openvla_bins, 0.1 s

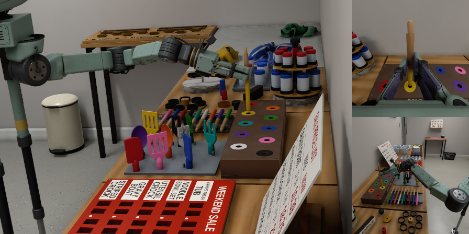R 214 -142 1860, 95 30 -11, -21 32 -92, 13. Base. Camera 655, -8 -95 -31

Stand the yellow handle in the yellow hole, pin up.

128 130 129 128 128 128 1 128 128 128
